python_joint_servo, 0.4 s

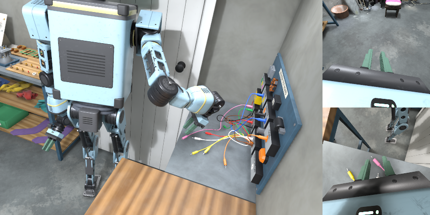R joints -63 13 62 105 78 -101 -157, -157 -499 860, -11 50 -86, 97 24 1, 34. L joints 19 14 -117 28 91 -58 0, -120 326 504, -80 26 -55, 42 89 -20, 22. Torso joints 509. Base. Camera -1047 -377 1598, 82 2 -58, 10 -99 11
right.servo_j([-1.094, 0.235, 1.078, 1.841, 1.368, -1.766, -2.748])
right.gripper.move(0.034)
left.servo_j([0.327, 0.244, -2.043, 0.491, 1.591, -1.011, 0.007])
left.gripper.move(0.022)
torso.move(0.509)
base.move(0.000, 0.000, 0.000)

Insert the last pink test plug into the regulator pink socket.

right.servo_j([-1.093, 0.240, 1.069, 1.836, 1.357, -1.760, -2.760])
left.servo_j([0.327, 0.244, -2.043, 0.492, 1.591, -1.011, 0.008])
